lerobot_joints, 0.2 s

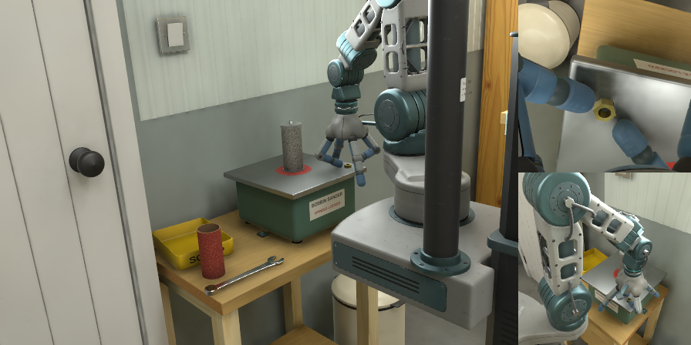R joints 41 -26 -3 143 0 41 -73, 413 -166 140, 0 0 -100, 53 85 0, 27, tips 0 -23 127, 109 0 150, 0 23 127, -116 0 145. Torso joints 541. Camera -452 820 566, 75 -59 -30, -64 -77 -8
{"j1.pos": 40.6, "j2.pos": -26.2, "j3.pos": -3.0, "j4.pos": 142.6, "j5.pos": -0.1, "j6.pos": 40.6, "j7.pos": -72.5, "grip.pos": 17, "thumb_x.pos": 0.0, "thumb_y.pos": -23.3, "thumb_z.pos": 127.3, "index_x.pos": 108.6, "index_y.pos": 0.0, "index_z.pos": 149.8, "middle_x.pos": 0.0, "middle_y.pos": 22.8, "middle_z.pos": 127.2, "ring_x.pos": -116.0, "ring_y.pos": 0.0, "ring_z.pos": 145.1, "t1.pos": 541.1}

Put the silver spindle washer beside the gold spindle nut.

{"j1.pos": 40.6, "j2.pos": -26.2, "j3.pos": -4.0, "j4.pos": 142.3, "j5.pos": -0.1, "j6.pos": 41.8, "j7.pos": -72.5, "grip.pos": 17, "thumb_x.pos": 0.0, "thumb_y.pos": -23.0, "thumb_z.pos": 127.2, "index_x.pos": 121.4, "index_y.pos": 0.0, "index_z.pos": 140.4, "middle_x.pos": 0.0, "middle_y.pos": 24.0, "middle_z.pos": 127.3, "ring_x.pos": -123.1, "ring_y.pos": 0.0, "ring_z.pos": 139.6, "t1.pos": 541.2}
